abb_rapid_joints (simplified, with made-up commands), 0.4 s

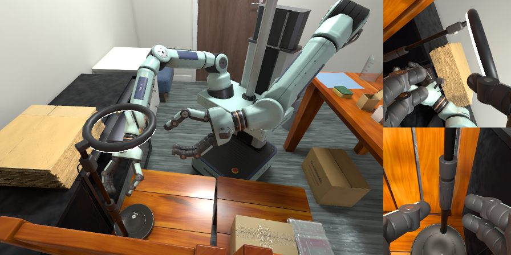R joints 4 67 29 69 117 -9 -75, 892 66 722, 65 53 -55, 64 -77 0, 45, tips 0 -35 176, 15 33 178, -15 33 178. L joints 3 16 -7 112 87 42 14, 719 194 971, 77 -57 -27, 1 -41 91, 55, tips 0 39 176, 15 -38 178, -15 -39 178. Torso joints 286. Camera 970 534 1372, -52 -55 -65, -74 68 1
T_ROB_R: MoveAbsJ [4.0,67.3,29.3,68.9,116.9,-8.8,-75.4], v10, fine, tool0;
T_ROB_R: g_MoveTo 45.2;
T_ROB_R: Set_thumb [0.0,-34.8,176.1];
T_ROB_R: Set_index [15.2,33.2,177.6];
T_ROB_R: Set_middle [-15.2,32.7,177.7];
T_ROB_L: MoveAbsJ [3.2,15.9,-6.6,112.3,87.5,42.0,13.7], v10, fine, tool0;
T_ROB_L: g_MoveTo 55.3;
T_ROB_L: Set_thumb [0.0,39.3,176.1];
T_ROB_L: Set_index [15.2,-38.3,177.7];
T_ROB_L: Set_middle [-15.2,-38.5,177.7];
Set_torso [286.1];

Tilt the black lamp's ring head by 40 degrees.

T_ROB_R: MoveAbsJ [5.0,66.7,36.6,66.2,120.6,-18.6,-77.3], v150, fine, tool0;
T_ROB_R: g_MoveTo 45.6;
T_ROB_R: Set_thumb [0.0,-34.8,175.8];
T_ROB_R: Set_index [15.2,33.3,177.6];
T_ROB_R: Set_middle [-15.2,32.8,177.7];
T_ROB_L: MoveAbsJ [-6.7,10.3,-11.3,110.8,70.6,31.1,50.3], v150, fine, tool0;
T_ROB_L: g_MoveTo 55.4;
T_ROB_L: Set_thumb [0.0,39.6,176.1];
T_ROB_L: Set_index [15.2,-38.6,177.7];
T_ROB_L: Set_middle [-15.2,-38.3,177.7];
Set_torso [287.2];
